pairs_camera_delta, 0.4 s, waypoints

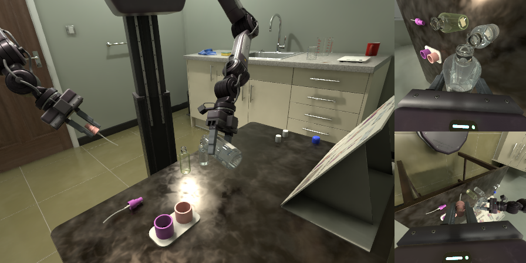R -312 -6 676, 73 59 34, 48 -80 36, 21. L 66 65 691, -15 97 -20, 64 25 73, 63. Base. Camera 436, -6 -91 -42

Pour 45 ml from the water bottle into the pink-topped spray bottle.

R: position x=+0 y=+0 z=+0 grip=-9 | L: position x=-1 y=+3 z=+2 rotation rx=+2.7 ry=-0.8 rz=+1.5 grip=-10 | base forward=+0 left=+0 turn_left=+0.0
